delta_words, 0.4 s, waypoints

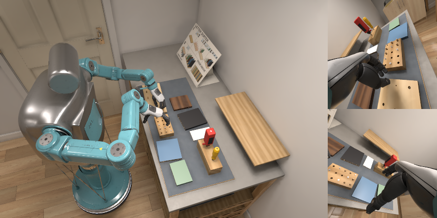R -41 962 697, 0 100 0, 100 0 -4, 96, tips 15 -12 123, 21 106 124, 4 106 125. L -32 1133 943, 0 100 0, -77 0 64, 16, tips 15 -31 125, 24 -62 126, 7 -62 125. Base. Camera 1219, 0 78 63, 100 0 0

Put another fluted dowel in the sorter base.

R right 0 tipaway 0 L right 58 up 3 near 99 tipaway 0 close 1t500500499i500499500m500500500
